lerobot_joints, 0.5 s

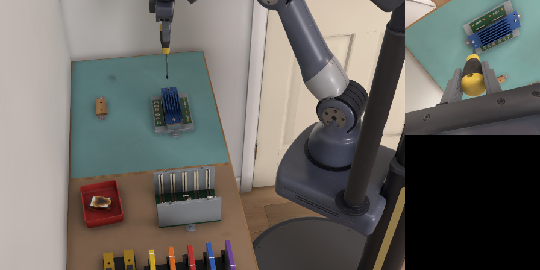R joints -1 42 48 0 89 -29, 619 14 253, 1 0 -100, -51 86 0, 31. Torso joints 482. Base. Camera -256 1214 1245, 38 -61 -69, -85 -53 0
{"j1.pos": -1.3, "j2.pos": 41.8, "j3.pos": 48.4, "j4.pos": 0.1, "j5.pos": 89.3, "j6.pos": -29.1, "grip.pos": 28, "t1.pos": 481.6, "forward.pos": 0.0, "left.pos": 0.0, "turn_left.pos": 0.0}

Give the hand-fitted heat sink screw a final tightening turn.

{"j1.pos": -1.2, "j2.pos": 42.1, "j3.pos": 52.2, "j4.pos": 0.5, "j5.pos": 85.5, "j6.pos": -29.6, "grip.pos": 0, "t1.pos": 481.6, "forward.pos": 0.1, "left.pos": 0.0, "turn_left.pos": 0.0}
